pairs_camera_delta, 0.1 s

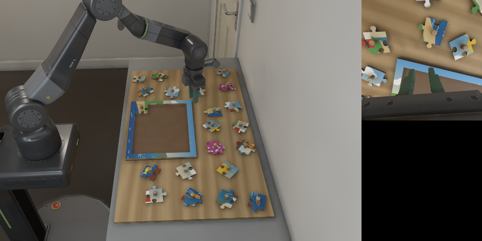R 52 -92 1414, 0 74 67, 37 62 -69, 27. Base. Camera 975, -1 -74 -67

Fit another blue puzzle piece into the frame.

position x=+52 y=+3 z=+1 rotation rx=-0.1 ry=-1.2 rz=-0.9 | base forward=+0 left=+0 turn_left=+0.0
